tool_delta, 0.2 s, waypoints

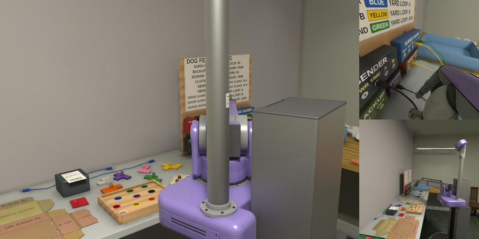R 222 440 1731, -32 86 40, 81 4 58, 5, tips 14 31 122, 15 67 123, 6 34 80, -8 30 71, -18 31 63. Base. Camera 626, -1 22 97, 100 3 0

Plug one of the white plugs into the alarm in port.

R443492495505501492502t500499500i500499500m500501505r500501503l500501506 B500500500
